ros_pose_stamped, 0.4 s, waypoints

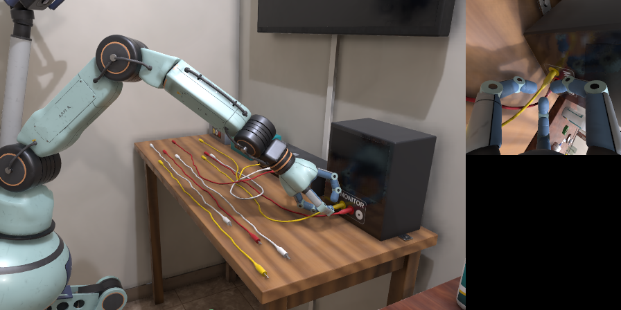R 619 -416 37, 64 -36 -68, 24 -74 62, 23, tips 0 -20 133, 18 10 133, -16 10 133. Base. Camera 45 -1046 436, 42 85 -31, 90 -44 1
pose: {position: {x: 0.6191, y: -0.4164, z: 0.0369}, orientation: {x: 0.889, y: 0.225, z: 0.288, w: 0.277}}
gripper: {position: 0.0234}
thumb: {thumb_x: 0.0000, thumb_y: -0.0195, thumb_z: 0.1325}
index: {index_x: 0.0178, index_y: 0.0102, index_z: 0.1332}
middle: {middle_x: -0.0164, middle_y: 0.0097, middle_z: 0.1325}
base: {forward: 0.0000, left: 0.0000, turn_left: 0.000}

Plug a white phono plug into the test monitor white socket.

pose: {position: {x: 0.5803, y: -0.4205, z: 0.0734}, orientation: {x: 0.906, y: 0.174, z: 0.274, w: 0.272}}
gripper: {position: 0.0235}
thumb: {thumb_x: 0.0000, thumb_y: -0.0200, thumb_z: 0.1325}
index: {index_x: 0.0161, index_y: 0.0091, index_z: 0.1330}
middle: {middle_x: -0.0161, middle_y: 0.0093, middle_z: 0.1325}
base: {forward: 0.0000, left: 0.0004, turn_left: 0.000}
